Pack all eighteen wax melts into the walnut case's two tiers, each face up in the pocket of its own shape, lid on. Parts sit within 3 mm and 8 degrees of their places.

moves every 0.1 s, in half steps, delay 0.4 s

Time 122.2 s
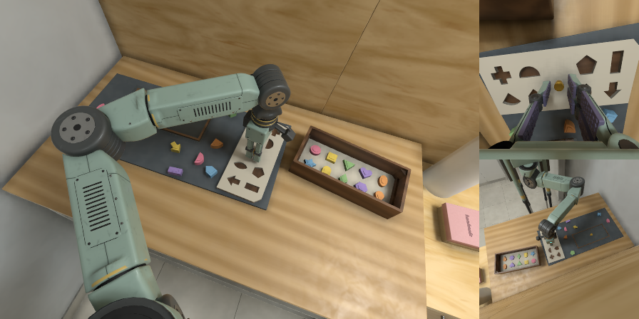C560 R520653348500600500452500412031e436598317

hold
hold
hold
hold
R500492500
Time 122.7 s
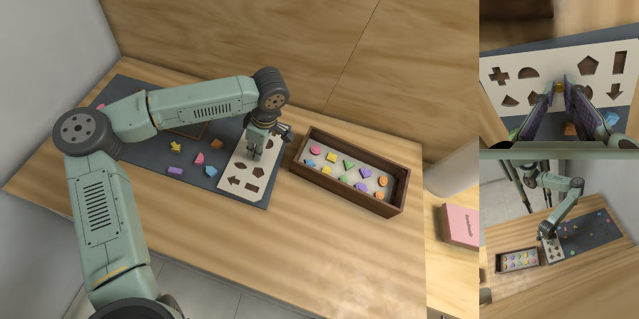C560 R520654348500600500452500412017e436599318

R499478499
R500456500
R503440500501498499500
R518430496500488500500
R540430492500476500500
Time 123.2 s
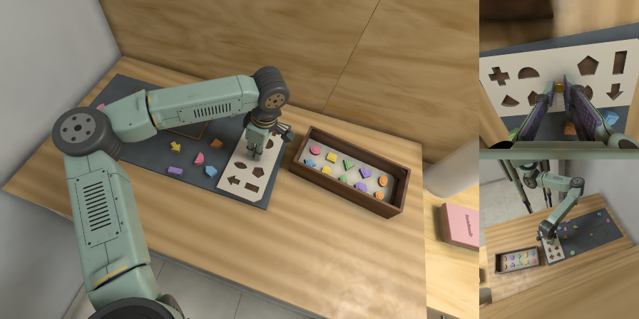C560 R520653348500600499452499412016e436598318

R565448487500464500500
R582464481500452500500
R585480481499446499500
R582488484500446497500
R577492484500446497500
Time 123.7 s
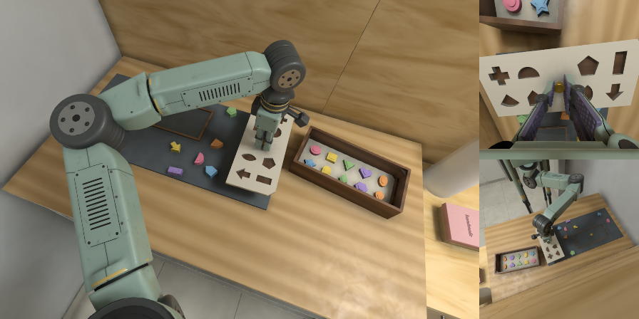C560 R526636347500600500463500407016e440590318

R574494484499446499500
R574496484499446499500
R572498485499446499500
R577498484499446499500
R578498483499446499500
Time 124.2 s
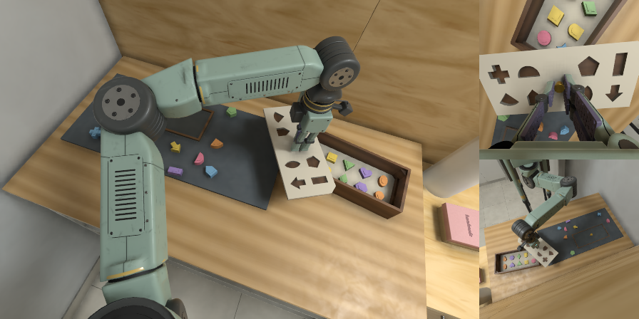C560 R548632342501600499513499401016e459583321

R582500481499448499500
R585502481499450499500
R581506483500458500500
R568512487501470499500
R543516492501482499500
